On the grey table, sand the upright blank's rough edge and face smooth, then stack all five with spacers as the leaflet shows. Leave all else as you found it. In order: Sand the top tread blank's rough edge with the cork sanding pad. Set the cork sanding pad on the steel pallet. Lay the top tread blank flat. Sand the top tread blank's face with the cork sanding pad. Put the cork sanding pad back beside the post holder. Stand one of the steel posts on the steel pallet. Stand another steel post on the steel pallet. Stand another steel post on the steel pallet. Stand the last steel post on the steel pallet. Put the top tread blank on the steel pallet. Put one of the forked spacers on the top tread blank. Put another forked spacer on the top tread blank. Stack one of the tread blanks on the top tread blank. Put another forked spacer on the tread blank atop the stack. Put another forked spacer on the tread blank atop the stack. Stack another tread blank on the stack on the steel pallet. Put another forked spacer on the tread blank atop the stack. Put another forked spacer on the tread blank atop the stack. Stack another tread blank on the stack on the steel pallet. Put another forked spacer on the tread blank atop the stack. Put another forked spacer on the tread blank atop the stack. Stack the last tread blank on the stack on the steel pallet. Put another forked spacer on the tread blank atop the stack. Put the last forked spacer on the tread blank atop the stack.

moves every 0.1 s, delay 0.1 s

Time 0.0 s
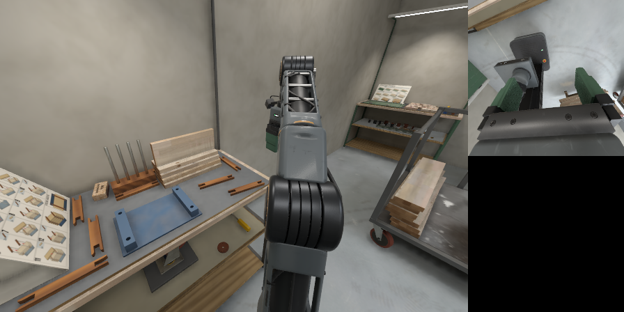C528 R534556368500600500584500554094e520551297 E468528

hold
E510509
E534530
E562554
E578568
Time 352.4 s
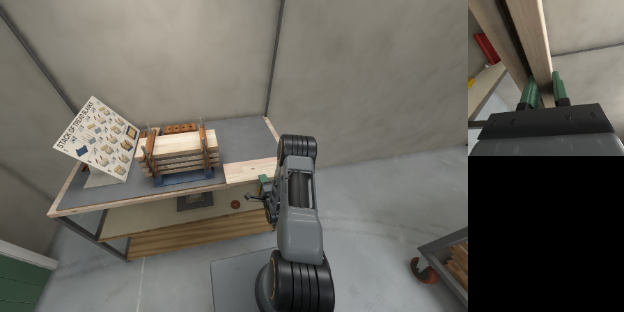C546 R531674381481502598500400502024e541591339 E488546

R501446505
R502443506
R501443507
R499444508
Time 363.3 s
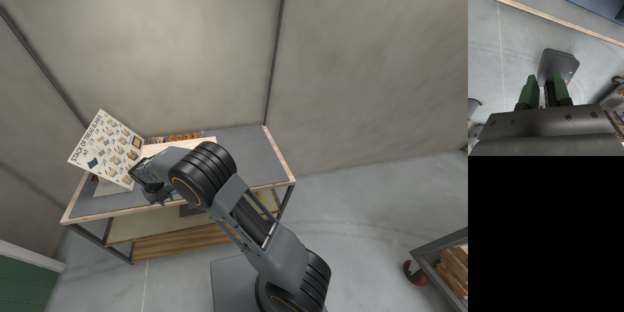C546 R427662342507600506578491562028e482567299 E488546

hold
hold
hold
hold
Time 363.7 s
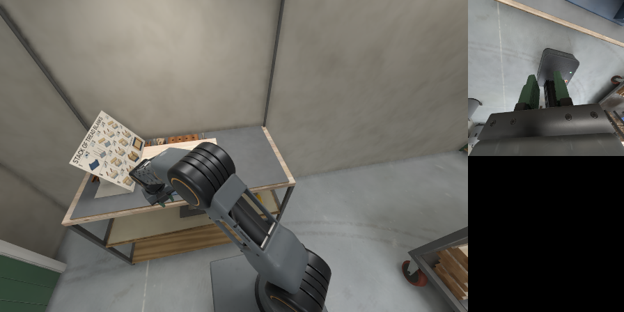C546 R427664341507600506578491562028e482567299 E488546

B500500502
B499500508
B499500517
B499500526
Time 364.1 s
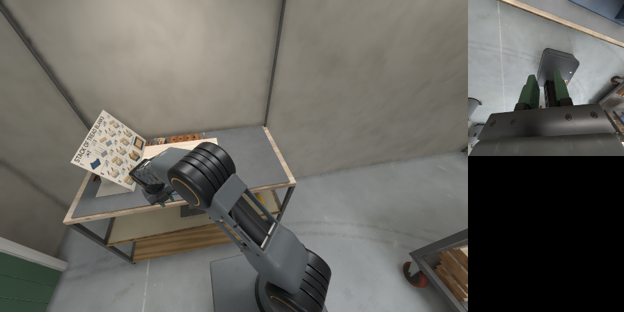C546 R427664341507600506578491562028e482567299 E488546

B500500533
B499500540
B499500547
R500499499 B499500553
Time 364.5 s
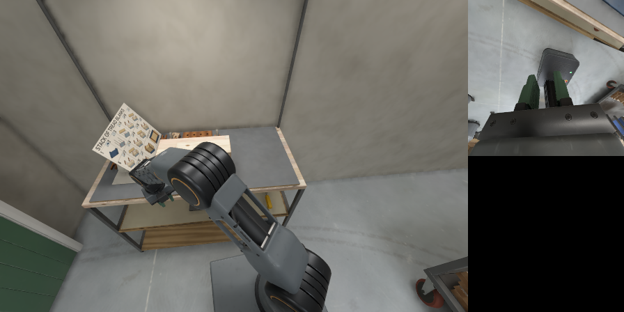C546 R427664341507600506578491562028e483567300 E488546

B499500558
R500500499 B498500564
R500500499 B498500570
B498500574
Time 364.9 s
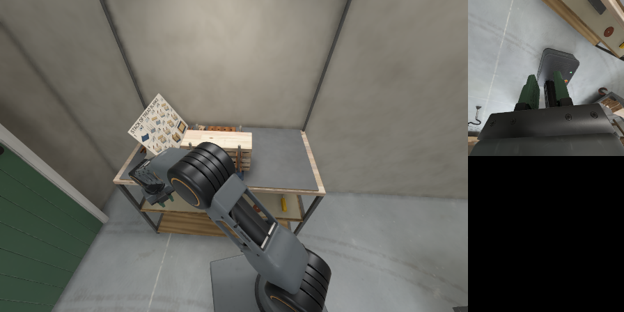C546 R427664341507600506578491562028e483567300 E488546

B498500578
R500500500 B498500581
B498500584
B498500585
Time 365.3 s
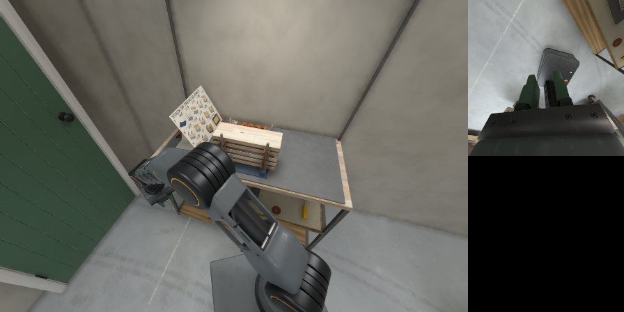C546 R427663341507600506578491562028e483567301 E488546

B498500586
B498500587
B497500587
B497500585
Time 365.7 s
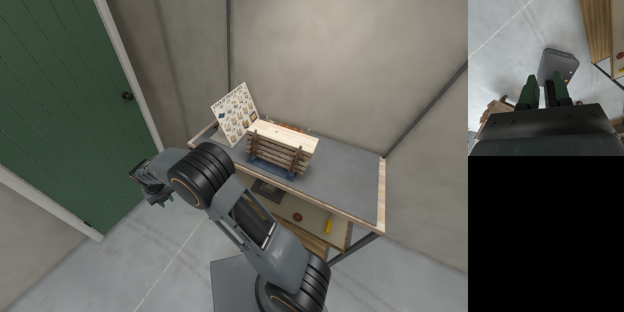C546 R427664341507600506578491562028e483567301 E488546

B498500583
B498500581
R500500500 B498500577
B498500572
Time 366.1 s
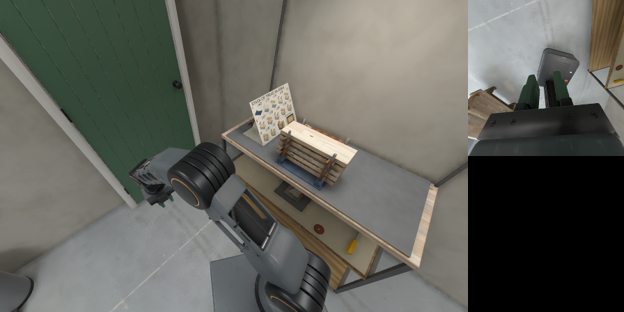C546 R427664341507600506578491562028e483567300 E488546

B498500567
B498500562
B499500556
B499500550
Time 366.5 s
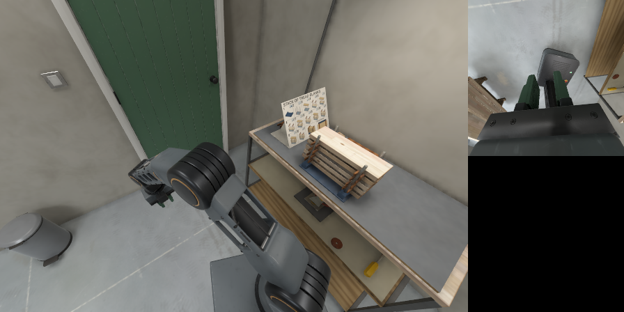C546 R427663341507600506578491562028e483567300 E488546

R501500501 B499500543
B499500536
B499500529
R500500501 B499500521
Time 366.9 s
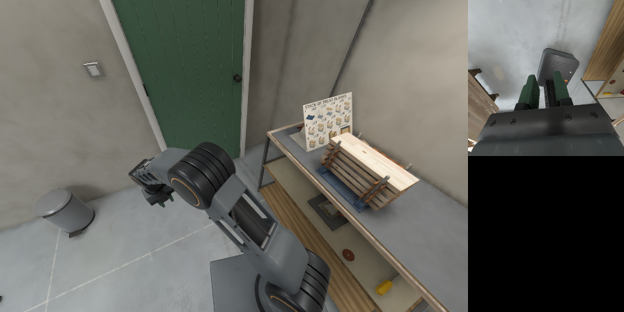C546 R427663341507600506578491562028e482567300 E488546

R500500501 B500500513
R501500502
hold
hold
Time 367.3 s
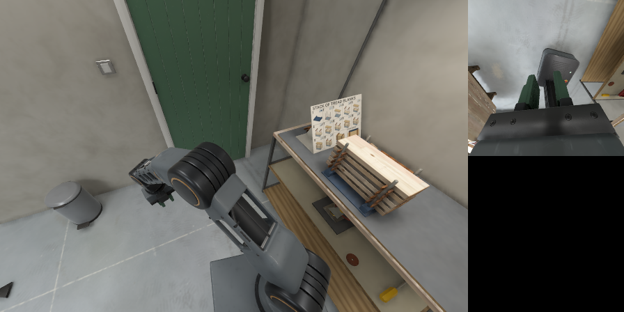C546 R427664342507600506578491562028e482567299 E488546

hold
hold
B501500500
B505500504
B514500509
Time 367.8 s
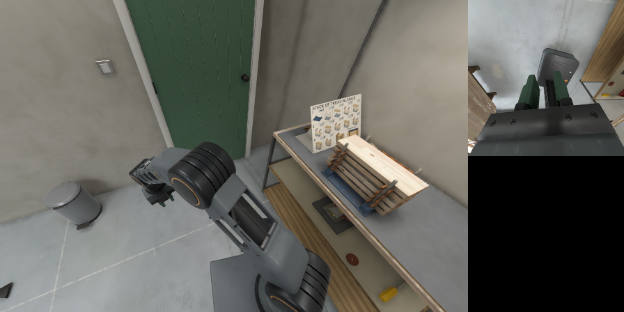C546 R427663342507600506578491562028e482567299 E488546

B525500516
B536501522
B545501528
R499500500 B553501532
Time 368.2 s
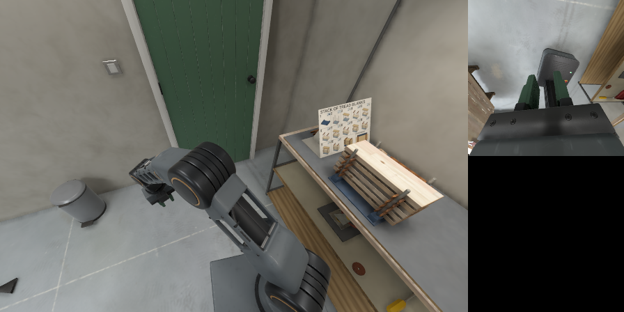C546 R427663342507600506578491562028e482567299 E488546

B559502535
B565502540
B568503541
B569503542
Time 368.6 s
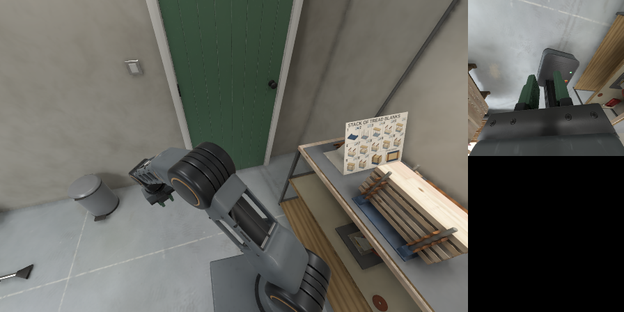C546 R427663342507600506578491562028e482567299 E488546

B569503542
B568502539
B564502538
B558502536
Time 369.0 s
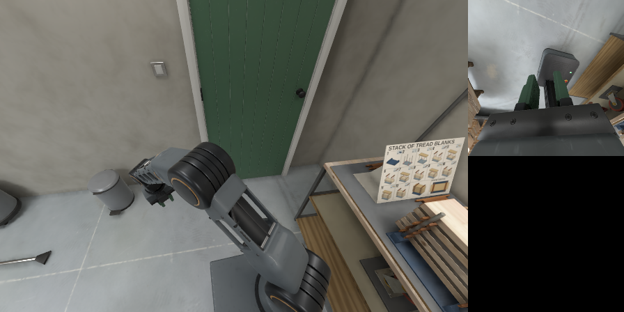C546 R427663341507600506578491562028e482567299 E488546

B551502532
R500500499 B543501525
B535501520
B525501515
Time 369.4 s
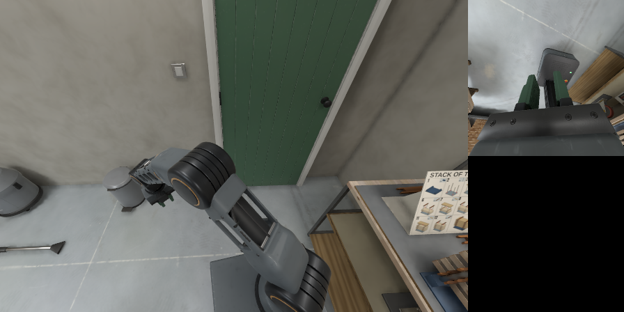C546 R427664341507600506578491562028e482567299 E488546

R501499499 B514501508
hold
R501499500
hold
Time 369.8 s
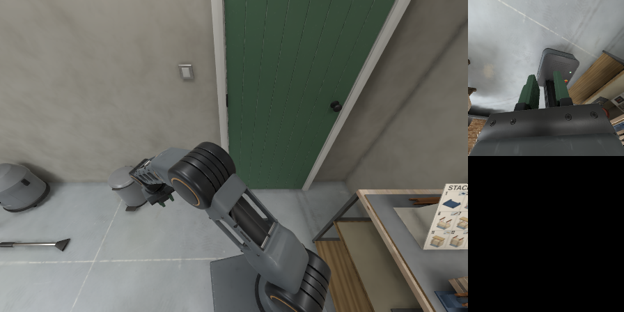C546 R427663341507600506578491562028e482567299 E488546

hold
B501500499
B502500495
B504500489
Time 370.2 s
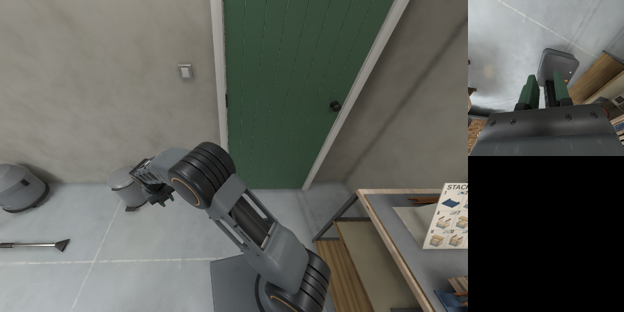C546 R427663342507600506578491562028e482567299 E488546

B507500482
B510500475
R501500501 B512500468
B514499462
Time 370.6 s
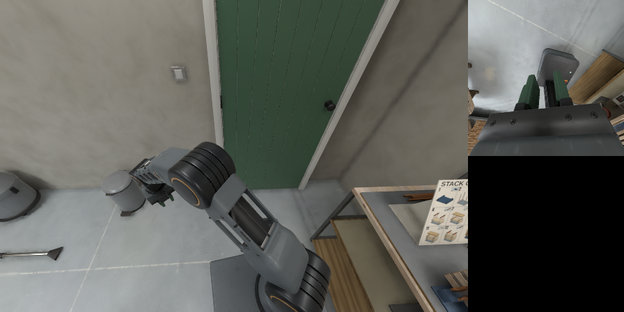C546 R427663342507600506578491562028e482567299 E488546

B517499456
R500500501 B520499451
B522499446
B523499440
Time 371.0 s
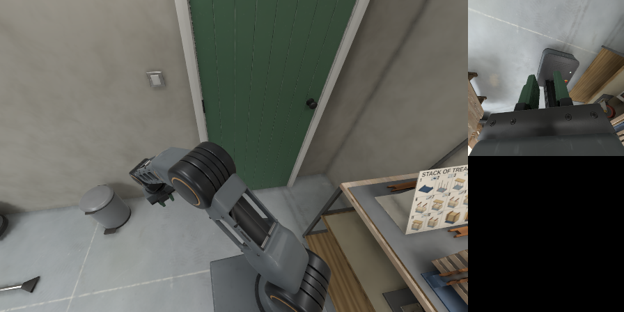C546 R427663342507600506578491562028e482567299 E488546

R501500501 B525498435
B527498431
B529498427
B530498424
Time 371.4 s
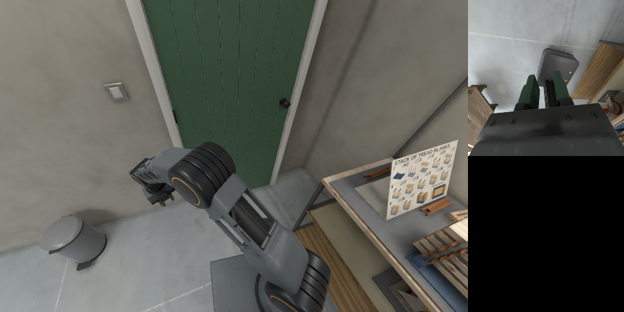C546 R427663342507600506578491562028e482567300 E488546

B532497420
B533497417
B534497417
B534497415
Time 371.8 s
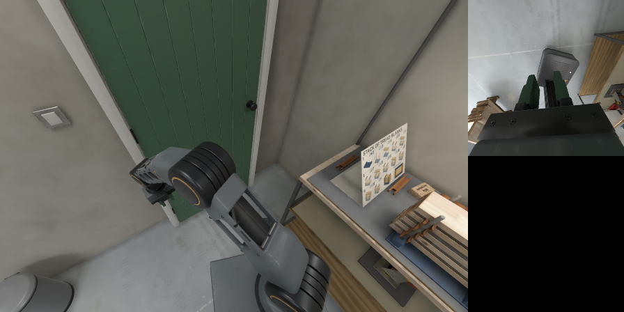C546 R428663342507600506578491562028e482567299 E488546

B535497414
B535496413
B536496413
B536496413
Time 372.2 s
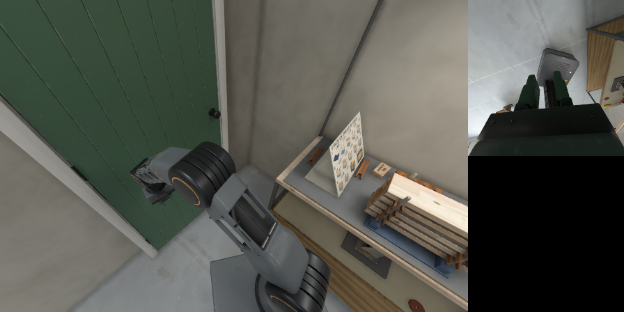C546 R427663342507600506578491562028e482567299 E488546

B535497417
B534497417
B534497416
B534497417
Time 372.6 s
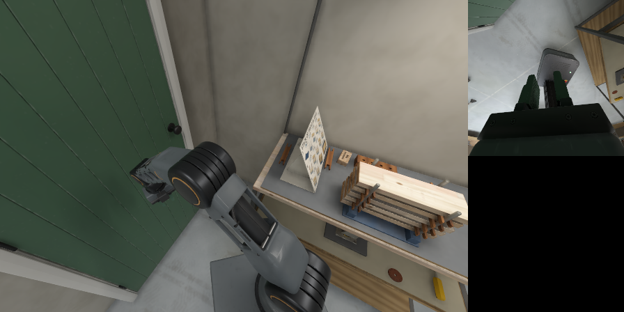C546 R427663342507600506578491562028e482567300 E488546

B533497420
B531497423
B530497426
B529497430
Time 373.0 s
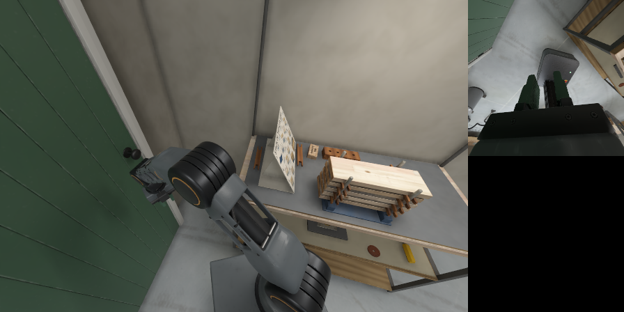C546 R428663342507600506578491562028e482567299 E488546

B527497435
B526498440
B524498444
B521498448
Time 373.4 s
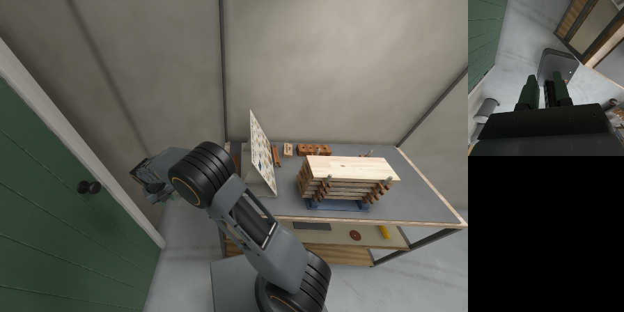C546 R427663342507600506578491562028e482567299 E488546

B519498451
B517498457
B515498464
R500500499 B513498470
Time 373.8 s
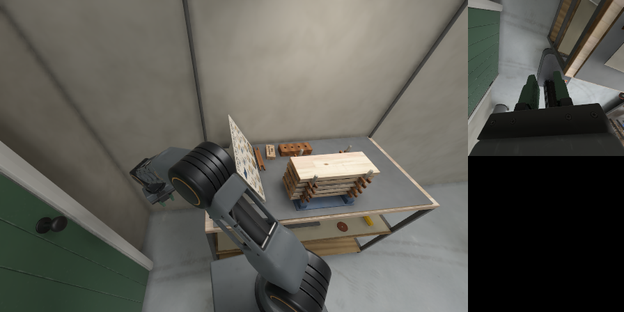C546 R427663342507600506578491562028e482567299 E488546

B510499475
R499500499 B507499481
B505499486
B503499492
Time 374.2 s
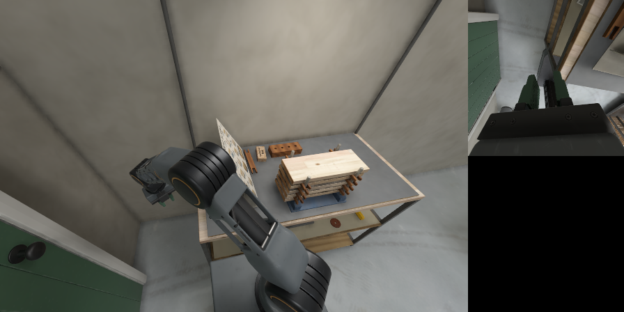C546 R427664342507600506578491562028e482567299 E488546

hold
R500499499
hold
hold
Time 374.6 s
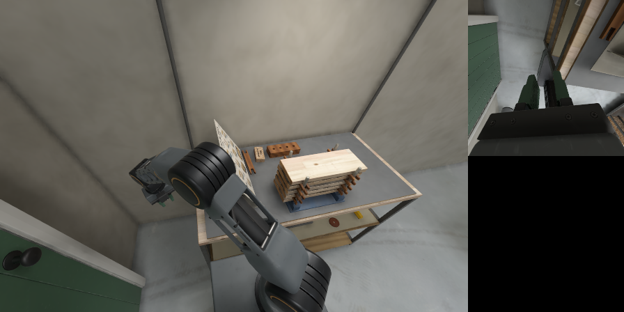C546 R427663342507600506578491562028e482567299 E488546

B500500500
B505500500
B515500501
B524500503
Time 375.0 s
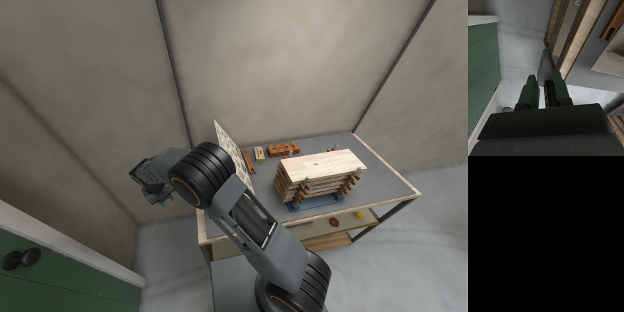C546 R427663342507600506578491562028e482567300 E488546

B523500508
B513500509
hold
hold
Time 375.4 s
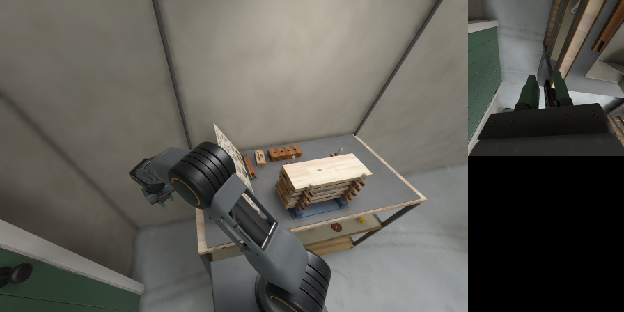C546 R427664341507600506578491562028e482567298 E488546

hold
R501501502500500500510 B500500500
R504502505500502500500
R509506511500504500500
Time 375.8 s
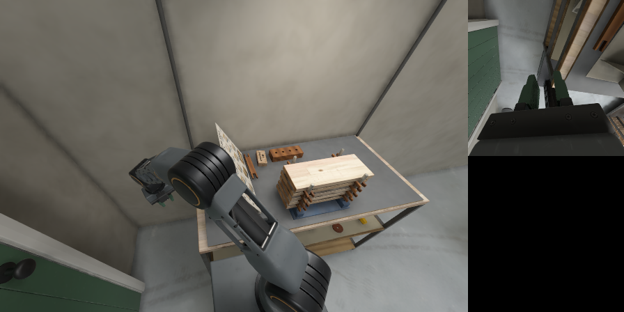C546 R427663342507600506578491562028e482567299 E488546

R517512522500508500500
R525518530500511500500
R530521536500513500500
R531522538500513500500
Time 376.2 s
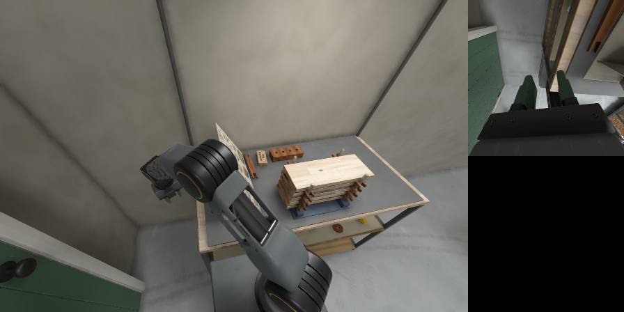C546 R434668350508600505584491553038e483569304 E488546

R531522539500512500500
R532522538500511500500
R532522538500510500500
R532522538500509500500
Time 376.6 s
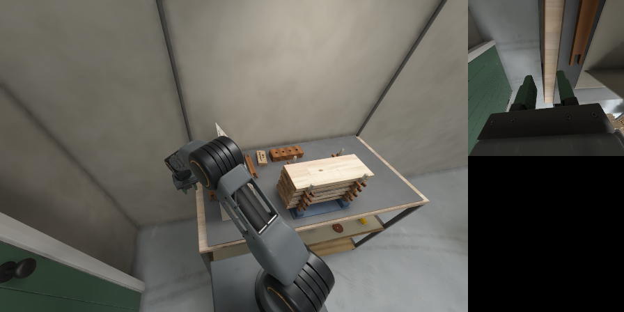C546 R447678366508600503592491538038e487576315 E488546

R530522535500508500500
R526521530501507500500
R517520519501504500500
R508517509
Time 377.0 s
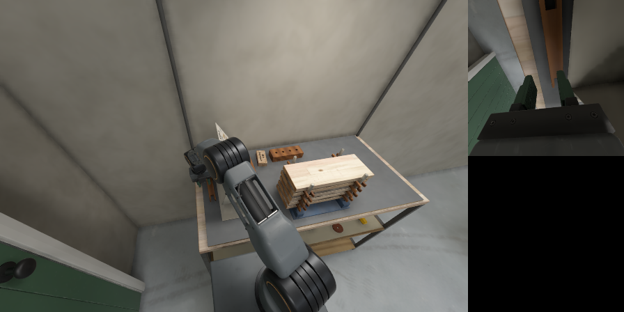C546 R460687381509600502596491526038e492585325 E488546

R502510502500501500500
hold
R500500500
hold
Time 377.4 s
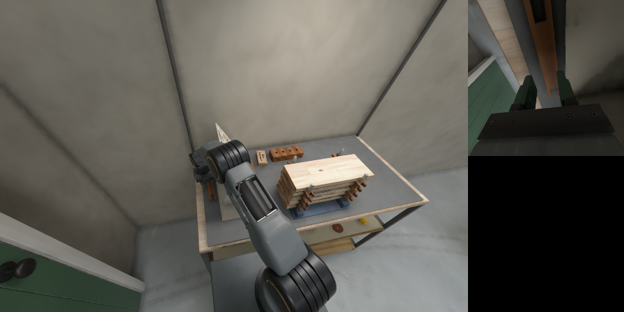C546 R462692384509600502597491524038e492589327 E488546

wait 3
R500500500
hold
hold
R502507502
R505513504
R506518504
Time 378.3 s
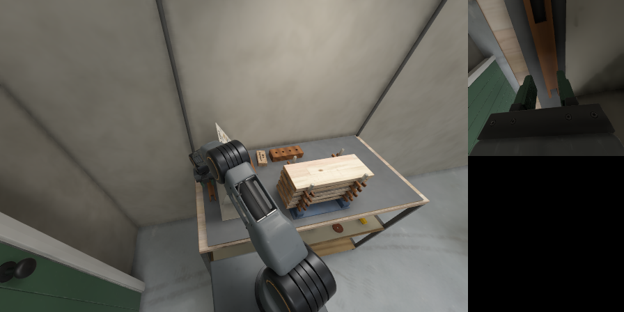C546 R462693384509600502597491524038e492589328 E488546

R505518503
R503517502
R502514501
R501508500
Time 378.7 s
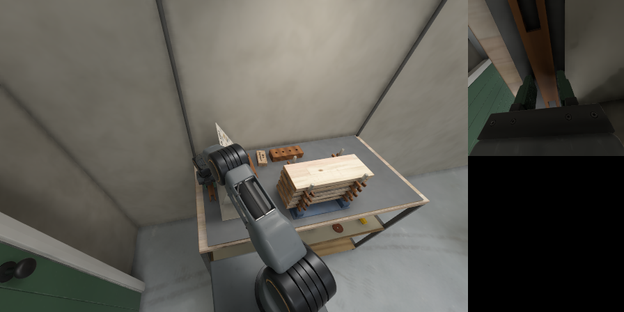C546 R464700385509600502597491524038e492595330 E488546

hold
R500500500500499500462
hold
R500500500500500500500
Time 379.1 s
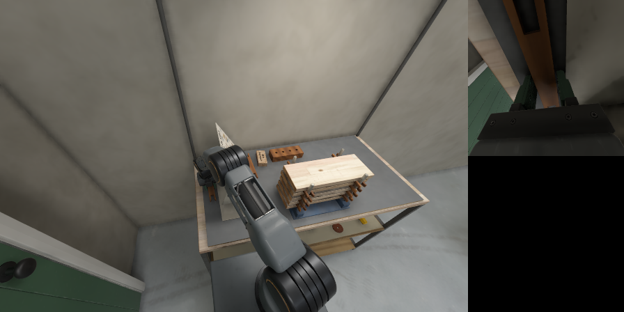C546 R464702385509600502597491525038e492596331 E488546

hold
hold
hold
R499492500
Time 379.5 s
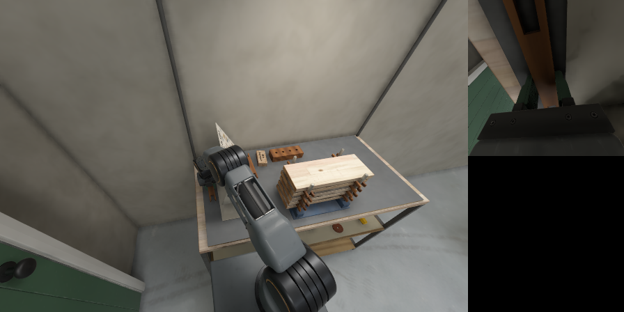C546 R464702385509600502597491525031e492596331 E488546

R498481500
R497466499
R498454498500500500500
R498446498
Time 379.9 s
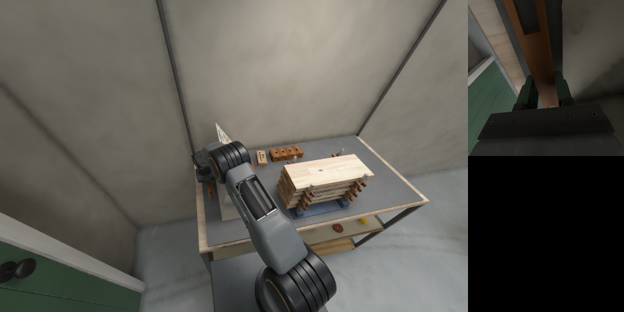C546 R463692385508600502597491525031e493591329 E488546

R499443497
R502443497
R504443496
R507443495
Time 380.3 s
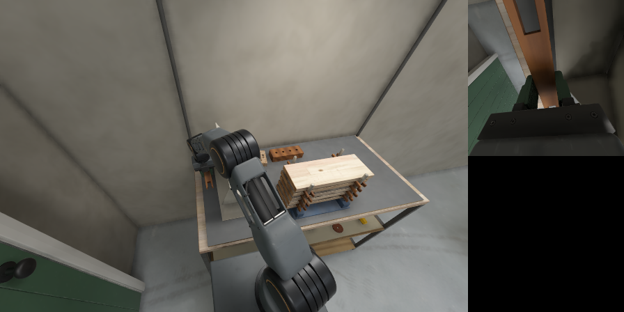C546 R464668384508600502597491525031e497576322 E488546

R509444494
R513444493500501500500
R517446492
R523449491
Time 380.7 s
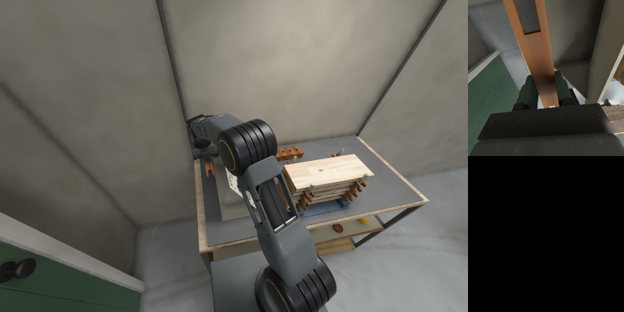C546 R468644381508600503597492524031e503563314 E488546

R530453490
R538461489499501500500
R545470488
R551482488
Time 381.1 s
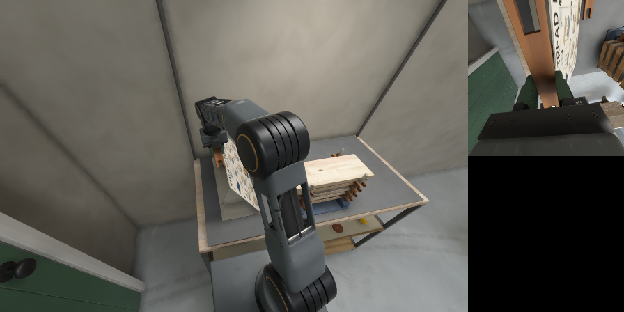C546 R482626376508600502597492523031e512552304 E488546

R555493489500501499500
R557503491
R557509492
R557512493
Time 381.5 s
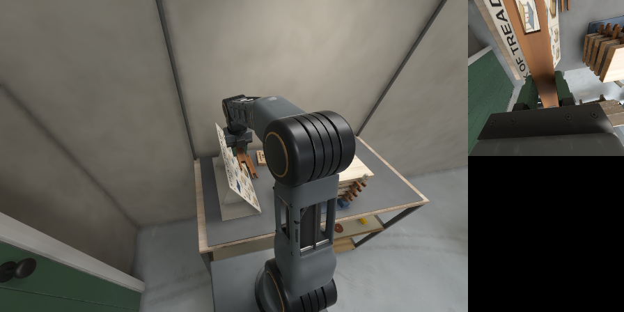C546 R505624372508600502597492522031e522546295 E488546

R557513493500501500500
R556514494
R556513494
R557512494500501499500
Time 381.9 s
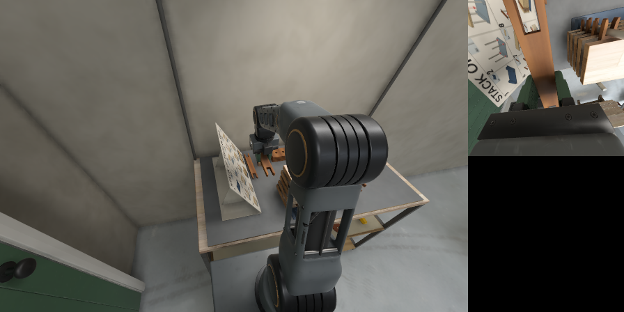C546 R528630369507600502597492522031e529544292 E488546

R557510494
R558508494
R557506494
R554505495
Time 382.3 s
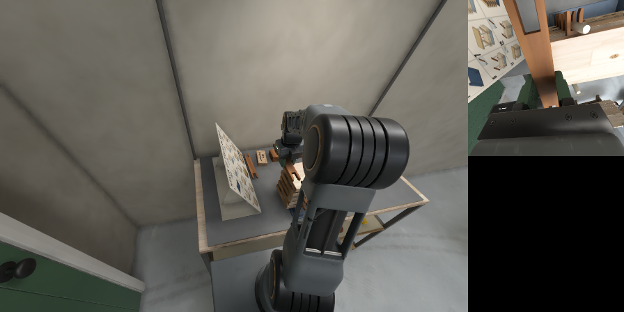C546 R552633366508600502597492521031e535544291 E488546

R548504495
R532507497
R515510499
R504508500
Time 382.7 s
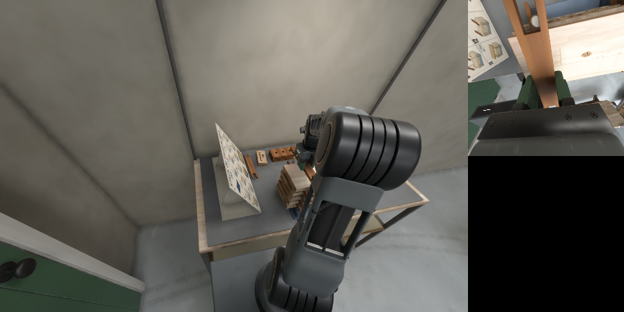C546 R569636364508600502597492521031e540545293 E488546

hold
R500501500500501500500
R500500500
hold
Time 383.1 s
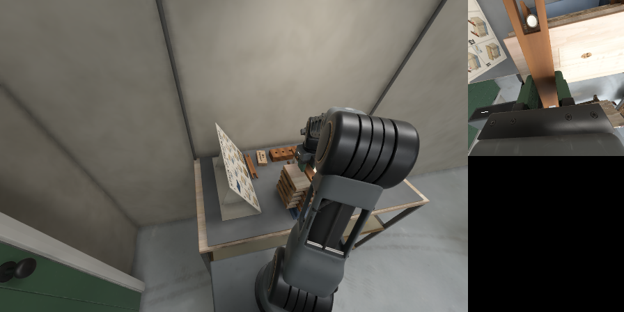C546 R569637364508600502598491520031e541546294 E488546

hold
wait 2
R500504500
R500508499499499500500
R500511499
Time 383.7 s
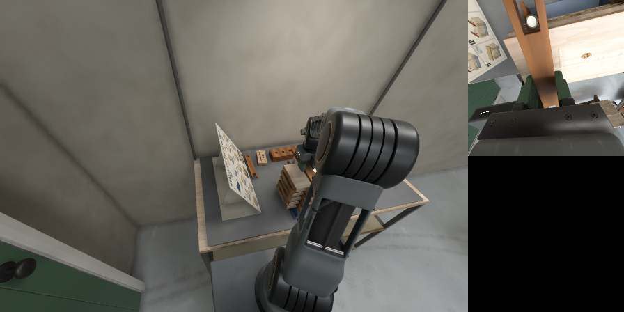C546 R569638364508600502598491520031e541546294 E488546

R500513500
R500515500
R500516501
R500514501
